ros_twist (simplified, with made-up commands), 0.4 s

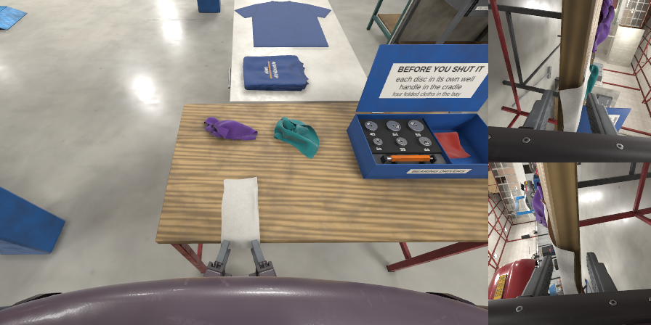R 297 -35 -9, 94 28 -20, -21 0 -98, 44. L 296 58 -9, 94 -27 -20, 21 0 98, 44. Base. Head 0 56. Camera 122 0 749, 56 0 -83, 0 -100 0

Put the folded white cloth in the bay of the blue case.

right_twist: {linear: {x: 0.005, y: 0.000, z: 0.012}, angular: {x: 0.00, y: 0.00, z: 0.00}}
right_gripper: {position: 0.017}
left_twist: {linear: {x: 0.003, y: 0.000, z: 0.011}, angular: {x: 0.00, y: 0.00, z: 0.00}}
left_gripper: {position: 0.018}
cmd_vel: {linear: {x: 0.000, y: 0.000}, angular: {z: 0.000}}
head: {pan: 0.00, tilt: 0.00}
